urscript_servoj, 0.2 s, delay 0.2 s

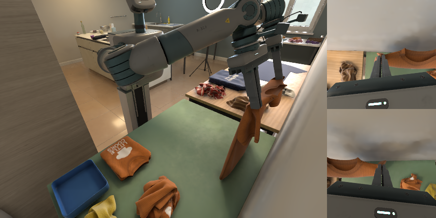R joints 101 24 -78 79 77 -94 63, 779 -136 432, 41 0 -91, -15 -99 -7, 4. L joints 106 26 -86 80 82 -89 63, 779 148 433, 42 1 -91, 16 -99 7, 4. Torso joints 719. Base. Camera 852 -616 699, -59 57 -57, 72 70 -4
servoj([1.7703, 0.4229, -1.3561, 1.3802, 1.3418, -1.6417, 1.0942]) # right
rq_move(248) # right
servoj([1.8578, 0.4545, -1.5084, 1.3911, 1.4375, -1.5484, 1.1060]) # left
rq_move(247) # left
set_torso([0.719])
set_base([0.000, 0.000, 0.0000])

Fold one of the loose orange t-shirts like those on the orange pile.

servoj([1.7279, 0.4976, -1.3439, 1.6068, 1.3779, -1.6907, 1.2441]) # right
rq_move(255) # right
servoj([1.8313, 0.5333, -1.5033, 1.6146, 1.4644, -1.5815, 1.2451]) # left
rq_move(255) # left
set_base([0.000, 0.000, 0.0005])
